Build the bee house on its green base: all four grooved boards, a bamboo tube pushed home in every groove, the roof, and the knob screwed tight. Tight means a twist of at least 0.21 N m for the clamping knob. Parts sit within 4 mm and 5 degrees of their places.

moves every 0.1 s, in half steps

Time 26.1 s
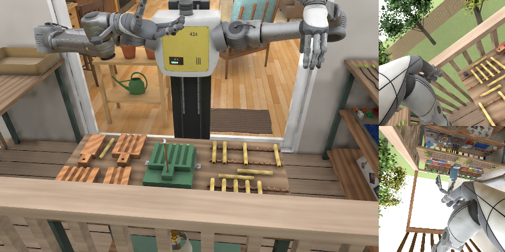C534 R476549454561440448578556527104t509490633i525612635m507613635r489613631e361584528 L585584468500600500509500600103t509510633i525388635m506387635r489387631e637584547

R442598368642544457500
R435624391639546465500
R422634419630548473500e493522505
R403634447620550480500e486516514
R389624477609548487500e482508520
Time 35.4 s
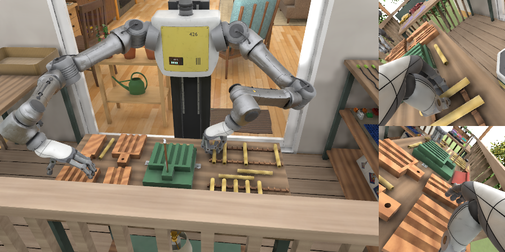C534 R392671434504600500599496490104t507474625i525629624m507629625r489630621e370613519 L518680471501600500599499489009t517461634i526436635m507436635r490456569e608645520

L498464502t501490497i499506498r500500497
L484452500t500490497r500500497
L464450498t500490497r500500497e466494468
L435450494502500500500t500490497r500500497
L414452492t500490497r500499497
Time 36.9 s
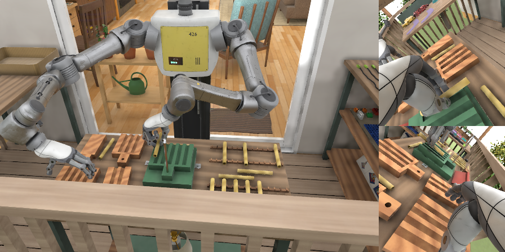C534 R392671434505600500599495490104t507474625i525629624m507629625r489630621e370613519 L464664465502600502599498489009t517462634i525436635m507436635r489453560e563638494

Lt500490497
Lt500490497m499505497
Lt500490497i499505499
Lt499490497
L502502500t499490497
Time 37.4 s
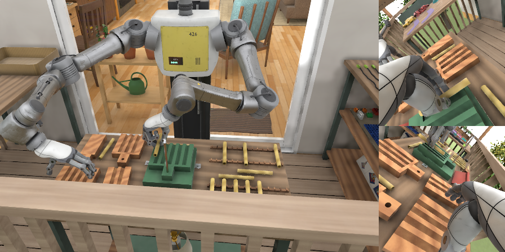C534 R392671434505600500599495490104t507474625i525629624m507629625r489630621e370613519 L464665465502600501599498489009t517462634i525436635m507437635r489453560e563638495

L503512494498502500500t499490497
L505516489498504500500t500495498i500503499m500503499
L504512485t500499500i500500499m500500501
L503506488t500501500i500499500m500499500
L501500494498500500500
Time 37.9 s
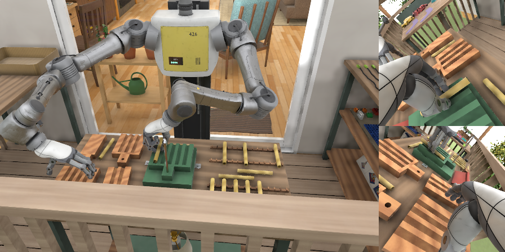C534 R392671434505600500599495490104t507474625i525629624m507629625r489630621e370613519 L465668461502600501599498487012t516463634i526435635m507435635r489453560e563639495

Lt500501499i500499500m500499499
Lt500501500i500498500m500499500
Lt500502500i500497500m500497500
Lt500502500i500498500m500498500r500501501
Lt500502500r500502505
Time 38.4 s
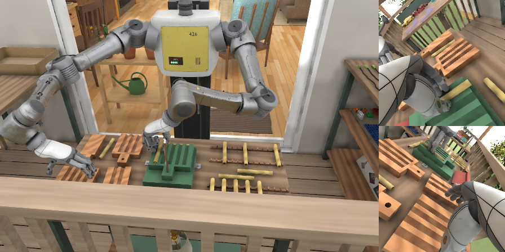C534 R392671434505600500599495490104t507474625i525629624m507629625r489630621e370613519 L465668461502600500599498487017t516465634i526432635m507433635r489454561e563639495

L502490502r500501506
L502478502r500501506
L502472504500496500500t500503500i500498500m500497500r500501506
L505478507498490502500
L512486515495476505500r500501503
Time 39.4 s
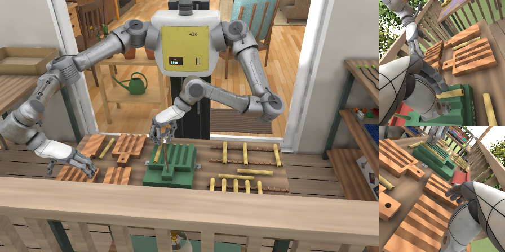C534 R392671434505600500599495490104t507474625i525629624m507629625r489630621e370613519 L470664469493599490592510538022t515469634i526430635m507430635r489456571e573651503

L522500536489440511500
L522500536491440511500
L521502538491440511500
L521502538489440511500
L520504536489440509500
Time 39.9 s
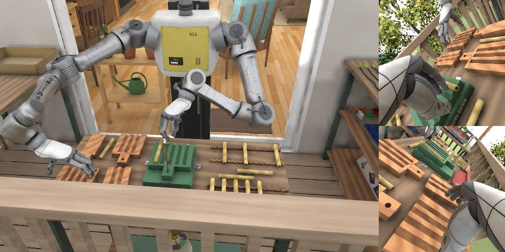C534 R392671434505600500599495490104t507474625i525629624m507629625r489630621e370613519 L475665478491597477557524578022t515469634i526430635m507430635r489456571e568668516

L520508536489440509500
L518516534491442509500
L518526534491444509500
L515534528493452507500
L511536521494468503500e486526536
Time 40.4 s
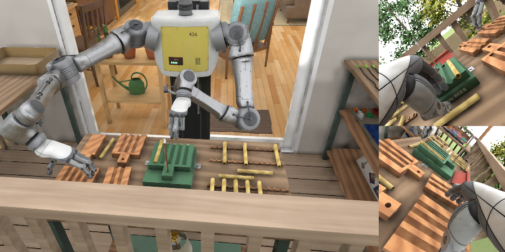C534 R392671434505600500599495490104t507474625i525629624m507629625r489630621e370613519 L480671485495594466513534593022t515469634i526430635m507430635r489456571e557681528

L507528511498482500500e498512520
hold
hold
hold
L500502504506500499500
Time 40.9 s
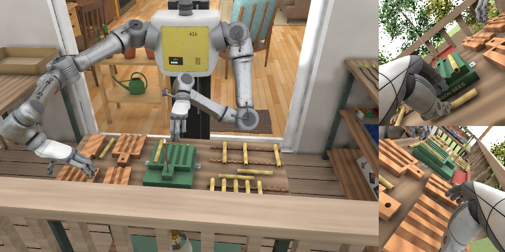C534 R392671434505600500599495490104t507474625i525629624m507629625r489630621e370613519 L480673485497594466509534594022t515469634i526430635m507430635r489456571e557682530

L502506504512500499500
L502512504516500498500
L502518504516500498500
L502524504510498499500
L502526504506498499500t500499500i500501500m500501500
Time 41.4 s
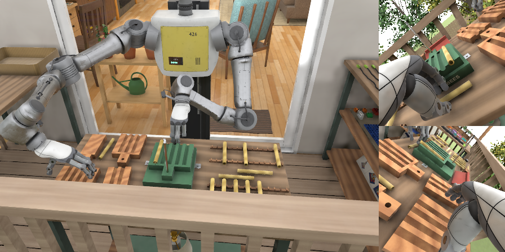C534 R392671434505600500599495490104t507474625i525629624m507629625r489630621e370613519 L480679486499597477508523597022t515469634i526430635m507430635r489456571e555684532

L502516504506500499500t500498500
L502506504508502499500t500493498i500503499m500502499r500500498
L500498504510500501500t500499500i500499500m500501500r500500501
L500498504512500501500t500498500i500501500r499500500
L502500504512500499500t500497500i500502500m500502500r500500498
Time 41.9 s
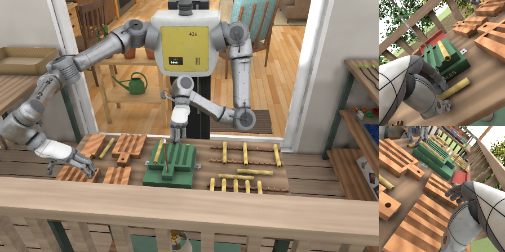C534 R392671434505600500599495490104t507474625i525629624m507629625r489630621e370613519 L480681487499599485509515599018t516466634i526431635m507431635r489456571e554684534

L502500504510500499500t500496499
L502502504510500499500t500496499i499504500m500503500r500500497
L502498504510500499500t499504501i500499501m500499501r500500503
L502498504512500499500
L500496504512500499500
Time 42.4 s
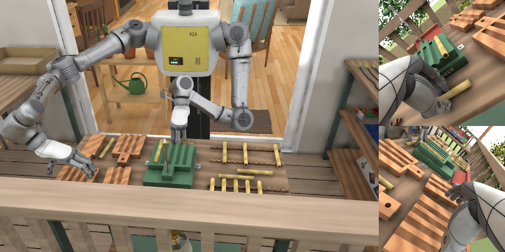C534 R392671434505600500599495490104t507474625i525629624m507629625r489630621e370613519 L480682488500600495509505600017t516466634i525432636m507432635r489457571e551684533

L498494502510500501500e449524544
L500498502510500501500t500499500i500501499m500501500e410542589
L503502506510500499500t500499500e408534589
L505502505510500497500i500501500e432516558
Lm500501500
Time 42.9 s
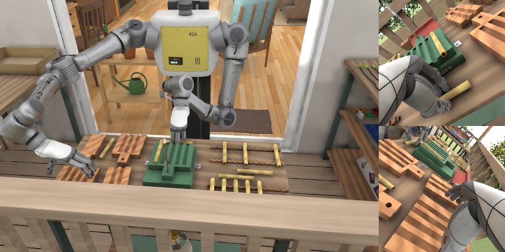C534 R392671434505600500599495490104t507474625i525629624m507629625r489630621e370613519 L480682489500600505509495599016t516466634i526433635m507433635r489456572e533690548

hold
hold
Lt500499500i500502500m500502500
Lt501495500i500505500m500505500
Lm500505500
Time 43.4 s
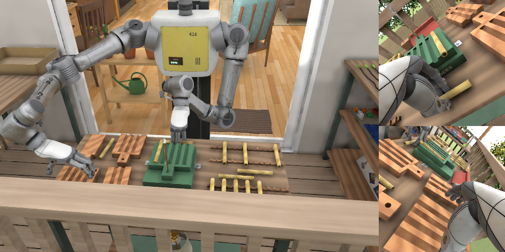C534 R392671434505600500599495490104t507474625i525629624m507629625r489630621e370613519 L480682489501600504509495600011t516464634i526436636m507436636r489456572e532690549

Lt501495500i500506500m500505500
Lt500498499i500502499m500501499
Lt501493498i499503499m500503498r500500498
Lt501492497i499503498m500503498r500500497
Lt501492498i499504499m500504499r500500497
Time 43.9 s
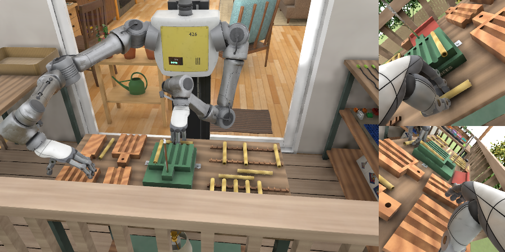C534 R392671434505600500599495490104t507474625i525629624m507629625r489630621e370613519 L480682489501600504509495600009t516462634i526437635m507437635r489456569e532690549

Lt501492498r500500497
Lt500493498m499504498r500500497
hold
Lt500493498r500500497
hold
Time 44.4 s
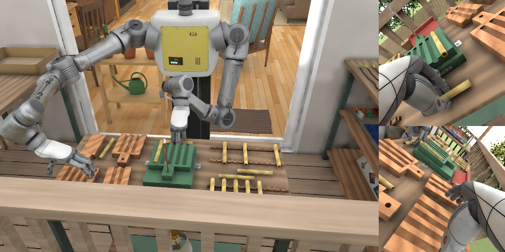C534 R392671434505600500599495490104t507474625i525629624m507629625r489630621e370613519 L480682489501600504509495600009t516462634i526437636m506437635r489456565e532690549

Lt500493498m500504499r500499497
L502496504e491502511
L502492502500504500500e489502509
L500482502500524500500t500493498r500499499e526496479
L500472502500546500500e569484439
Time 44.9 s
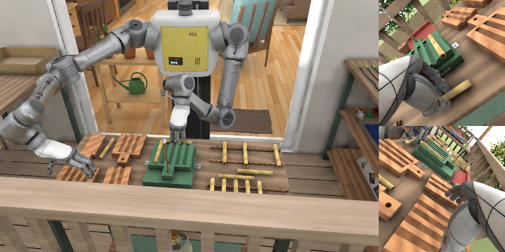C534 R392671434505600500599495490104t507474625i525629624m507629625r489630621e370613519 L480680489501600504520495598008t516462634i526438636m507438635r489455562e532690548

L504464502500558500500e587474421
L504460504500558502500e585468419
L503456506500560502500e589454417
L501454506500564502500e587446419
L501452506502566502500e589434419
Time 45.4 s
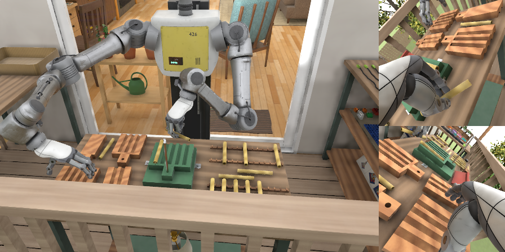C534 R392671434505600500599495490104t507474625i525629624m507629625r489630621e370613519 L480670490504600503567495574008t516462634i526438636m507438635r489455562e553680527

L500454500502564502500t500493498e587424421
L493460477500558504500t500493498e565430436
L486468449501554508500t500493498
L475476422501550510500t500493498
L469482407499548512500t500493498
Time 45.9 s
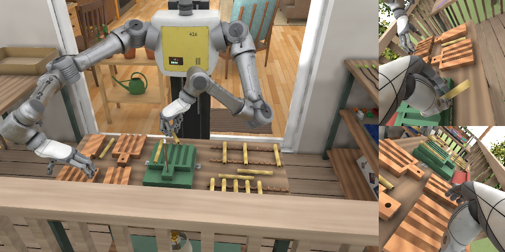C534 R392671434505600500599495490104t507474625i525629624m507629625r489630621e370613519 L476663478502600502594498533008t516462634i526438636m507438635r489455562e565663511

L472492417499550510500t500493498
L480502436499554508500t500493498
L489504457498550504500t500493498
L493504473500538502500t500493498
L496500486500520502500t500493498
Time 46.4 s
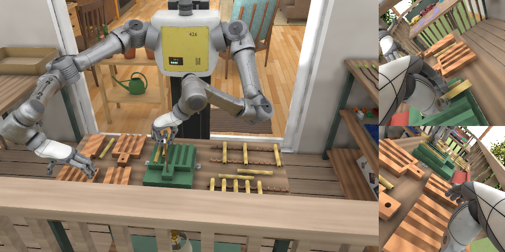C534 R392671434505600500599496490104t507474625i525629624m507629625r489630621e370613519 L471664464499600503600501493008t516462634i526438636m507438635r489455562e562653502

Lt500493498
Lt499493498
Lt499493498
Lt499493498
Lt499493498
L502504498500502500500t499493498
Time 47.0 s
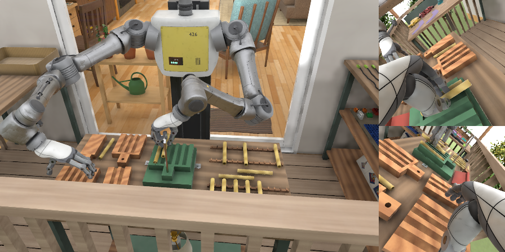C534 R392671434505600500599495490104t507474625i525629624m507629625r489630621e370613519 L471664464498600502600502492008t516462634i526438636m507438635r489455562e562652502

L501512492t499493498
L501516488498502500500t500497499i500502499m500502499
L500514486t500499500i500501500m500501500
L501508488t500501500i500499500m500499500
L501500494
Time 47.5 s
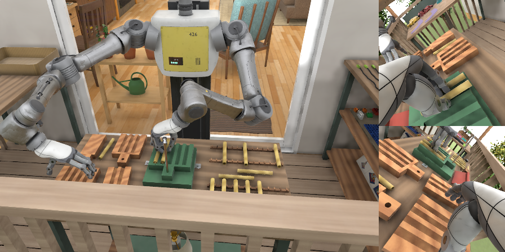C534 R392671434505600500599495490104t507474625i525629624m507629625r489630621e370613519 L471668461498600502600502491010t516464634i526437636m507437636r489455562e561652502

Lt500501500i500498500m500498500
Lt500501500i500498500m500498500
Lt499503500i500495500m500495500r500501501
hold
Li500496500r500500501
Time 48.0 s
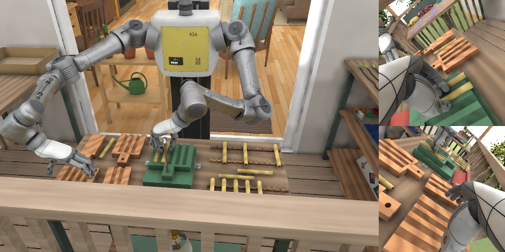C534 R392671434505600500599495490104t507474625i525629624m507629625r489630621e370613519 L471668460498600502600502491016t516466634i526434635m507434635r489455563e561652501

Lm500497501
Li500497501m500497501
hold
L500492502i500497501m500497501
L500480502i500496500m500497501
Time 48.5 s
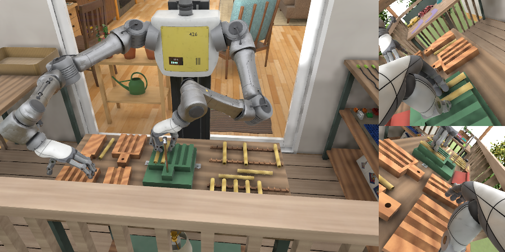C534 R392671434505600500599495490104t507474625i525629624m507629625r489630621e370613519 L471667460498600502600502491018t516467634i525432636m506432635r489455563e561652501

L510474503t500502500i500494500m500494501r500501503
L529480507i500497500m500498500r500501505e512500503
L556490512500502498500i500501500r500501506e536512514
L586498516t500501500m500502500r500501505
L607504519
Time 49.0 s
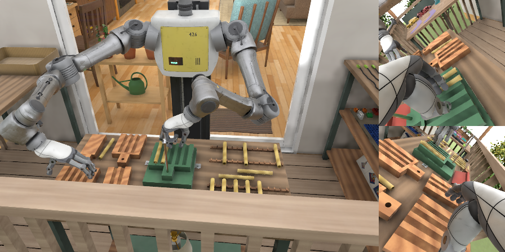C534 R392671434505600500599495490104t507474625i525629624m507629625r489630621e370613519 L484664463499600501600501490022t515468634i525430636m506429636r489457570e568653503

L615506521m500501500
L617510520500500498500
L617514520
L615520521
L613526521500502498500e574514560
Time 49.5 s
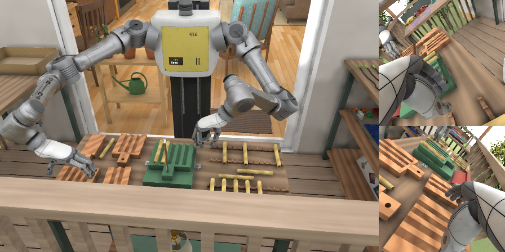C534 R392671434505600500599495490104t507474625i525629624m507629625r489630621e370613519 L513669467499600500600501490022t515469634i525430636m506430636r489457571e592655515

L601528518
L580524515
L552516510
L523506505
hold
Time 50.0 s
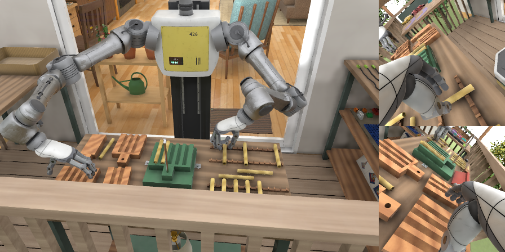C534 R392671434504600500599496490104t507474625i525629624m507629625r489630621e370613519 L528674470500600500599500490022t515469634i525430636m506430636r489457571e603657525

hold
hold
L500510502
L500524502t500498500i500502500m500503500
L500530502t501495500i500506500m500506500
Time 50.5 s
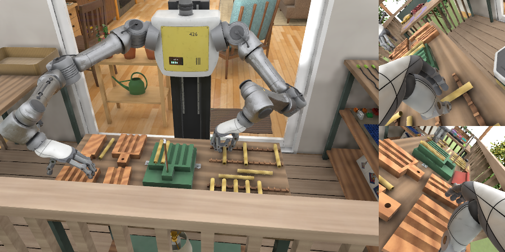C534 R392671434504600500599496490104t507474625i525629624m507629625r489630621e370613519 L528677470500600500599500490020t516468634i525431636m506431636r489457571e603658526

L500524502
L500514502t501495500i500506500m500506499
L500506502t501496500i500506499m500506499
Lt500501500i500506500m500501500
Lt500496499i500502499m500501499
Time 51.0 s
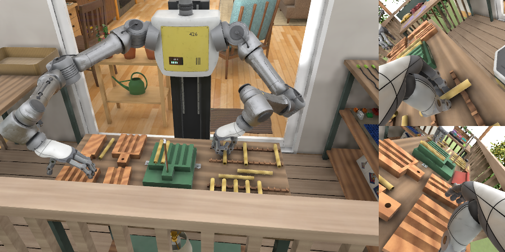C534 R392671434504600500599496490104t507474625i525629624m507629625r489630621e370613519 L527680470500600500599500490011t516465635i526438636m507437636r489457571e603659527

Lt501491497i499502498m500502498r500500498
Lt501486496i499504498m500505498r500500497
L500494502t501488496i499505498m500505498r500500497
L500480502t501489497r500500497
L494464501t501490497i499506498r500500497
